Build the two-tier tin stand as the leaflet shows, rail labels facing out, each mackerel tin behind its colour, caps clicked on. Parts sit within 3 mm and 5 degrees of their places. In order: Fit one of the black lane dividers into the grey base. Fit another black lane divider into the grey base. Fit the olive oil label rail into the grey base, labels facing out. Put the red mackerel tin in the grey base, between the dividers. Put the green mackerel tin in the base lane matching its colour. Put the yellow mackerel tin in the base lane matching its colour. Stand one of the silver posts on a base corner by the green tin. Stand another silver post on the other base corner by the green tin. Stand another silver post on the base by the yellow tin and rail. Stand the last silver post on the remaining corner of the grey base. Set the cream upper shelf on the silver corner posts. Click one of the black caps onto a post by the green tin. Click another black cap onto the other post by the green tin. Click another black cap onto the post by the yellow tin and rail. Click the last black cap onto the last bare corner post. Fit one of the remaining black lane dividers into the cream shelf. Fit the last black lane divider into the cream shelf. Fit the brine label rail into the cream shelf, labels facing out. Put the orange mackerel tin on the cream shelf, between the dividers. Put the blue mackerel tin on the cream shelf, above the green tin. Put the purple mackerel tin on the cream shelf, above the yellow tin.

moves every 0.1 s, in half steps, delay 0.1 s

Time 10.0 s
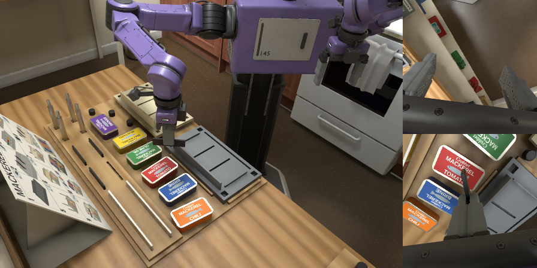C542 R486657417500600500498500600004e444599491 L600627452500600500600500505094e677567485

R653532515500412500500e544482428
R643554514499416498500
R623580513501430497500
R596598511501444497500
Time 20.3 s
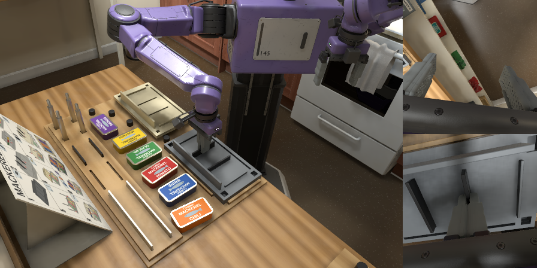C542 R508679433500600501435500576004e446603485 L600627452500600500600500505094e677567485

R500510500
R500508500
hold
hold
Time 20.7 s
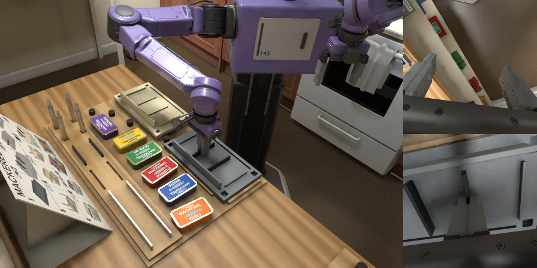C542 R508681433501600501435500576004e446604485 L600627452500600500600500505094e677567485

hold
R500502500500500500514
hold
hold
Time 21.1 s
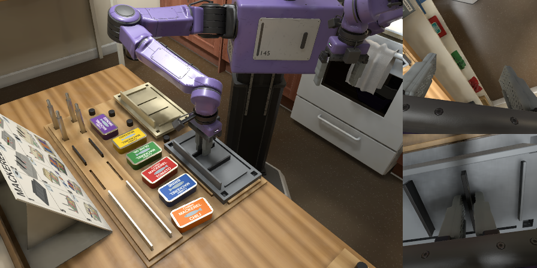C542 R508681433500600501435500576018e446604485 L600627452500600500600500505094e677567485

hold
R501496502
R500482500
R498464497499502498500
R488442481500514500500
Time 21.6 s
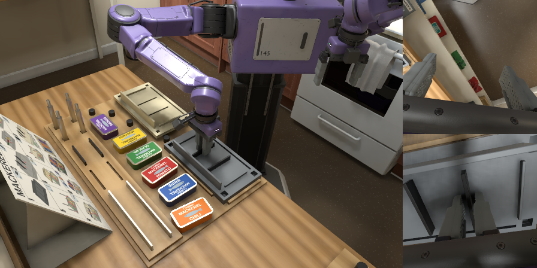C542 R508680433500600501435500576018e446604485 L600627452500600500600500505094e677567485

R475426464500532500500
R455424431500558500500
R437434407500580500500e512478485
R425450387500596500500e517478475
